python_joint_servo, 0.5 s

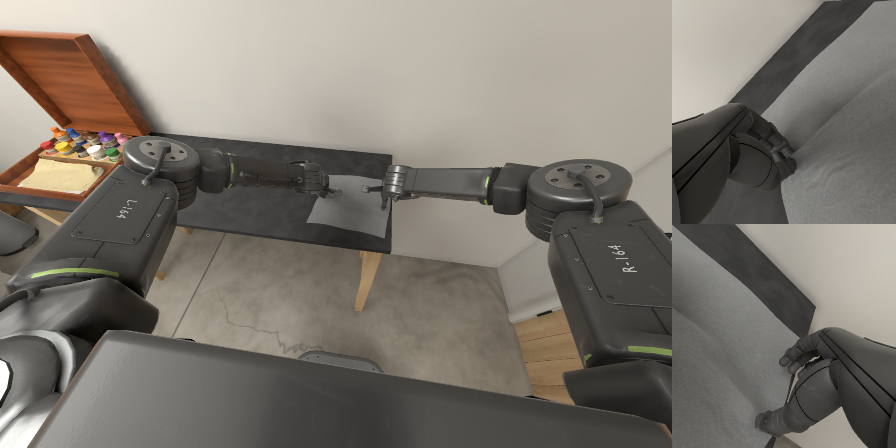R joints 85 18 -118 76 -131 49 -94, 630 -78 866, 0 -1 -100, 100 -3 1, 54, tips 13 6 105, 18 73 106, 3 73 105, -11 73 102, -23 75 91. L joints 82 26 -116 78 43 -43 81, 630 123 851, 3 0 -100, -100 4 -3, 0, tips 13 -37 101, 17 -49 104, 4 -49 104, -11 -45 102, -24 -47 92. Torso joints 766. Base. Head 8 55. Camera 126 10 1425, 56 8 -82, 14 -99 0
right.servo_j([1.490, 0.323, -2.065, 1.320, -2.291, 0.849, -1.639])
right.gripper.move(0.054)
right.move_thumb(0.013, 0.006, 0.105)
right.move_index(0.018, 0.073, 0.106)
right.move_middle(0.003, 0.073, 0.105)
right.move_ring(-0.011, 0.073, 0.102)
right.move_little(-0.023, 0.075, 0.091)
left.servo_j([1.437, 0.460, -2.031, 1.358, 0.755, -0.748, 1.419])
left.gripper.move(0.000)
left.move_thumb(0.013, -0.037, 0.101)
left.move_index(0.017, -0.049, 0.104)
left.move_middle(0.004, -0.049, 0.104)
left.move_ring(-0.011, -0.045, 0.102)
left.move_little(-0.024, -0.047, 0.092)
torso.move(0.766)
base.move(0.000, 0.000, 0.000)
head.move(0.141, 0.961)

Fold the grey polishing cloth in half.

right.servo_j([1.483, 0.321, -2.065, 1.314, -2.293, 0.843, -1.636])
right.gripper.move(0.051)
right.move_thumb(0.013, 0.008, 0.105)
right.move_index(0.018, 0.071, 0.106)
right.move_middle(0.003, 0.071, 0.105)
right.move_ring(-0.011, 0.071, 0.102)
right.move_little(-0.023, 0.072, 0.091)
left.servo_j([1.431, 0.459, -2.032, 1.353, 0.749, -0.745, 1.423])
left.move_thumb(0.015, -0.055, 0.093)
left.move_index(0.017, -0.034, 0.100)
left.move_middle(0.003, -0.043, 0.102)
left.move_ring(-0.011, -0.043, 0.102)
left.move_little(-0.023, -0.044, 0.092)
